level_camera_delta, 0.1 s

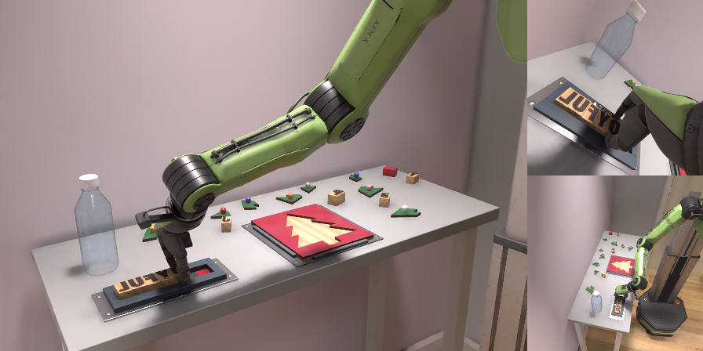R -165 460 819, 8 100 4, -50 1 87, 17, tips 15 24 124, 15 69 125, 7 45 63, -10 43 56. Base. Camera 491, -1 33 94, 100 3 0

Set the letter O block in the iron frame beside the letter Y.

R499500500500500500503t500497500i500502500m500500500r500500500 B500500500
